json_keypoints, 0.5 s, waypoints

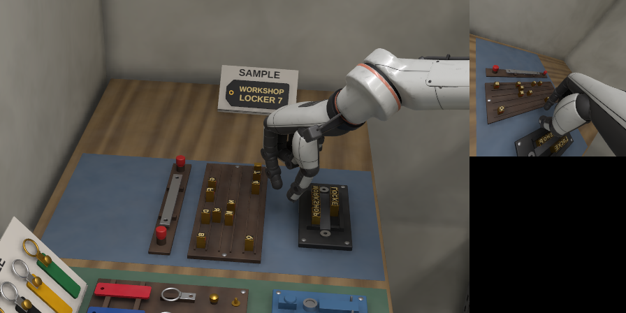R 533 -116 76, 9 -3 -100, 89 -45 9, 6, tips 21 47 176, 22 86 178, 9 62 105, -14 57 94, -30 56 84. Base. Camera 170 947 799, 34 -79 -51, -91 -41 3
{"arm": {"points": [522.2, -112.0, 195.5, 521.0, -110.1, 74.9, 544.0, -121.8, 77.2], "thumb": [21.1, 46.8, 176.1], "index": [22.5, 86.2, 177.7], "middle": [9.1, 61.7, 104.6], "ring": [-13.9, 56.9, 93.7], "little": [-30.2, 56.0, 84.0]}, "base": [0.0, 0.0, 0.000]}

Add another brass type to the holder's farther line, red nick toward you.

{"arm": {"points": [592.4, -71.8, 194.7, 589.1, -65.0, 74.3, 602.0, -87.4, 75.4], "thumb": [20.9, 46.8, 176.1], "index": [22.3, 86.0, 177.6], "middle": [9.0, 61.8, 105.9], "ring": [-13.9, 57.1, 93.9], "little": [-30.1, 55.0, 84.3]}}
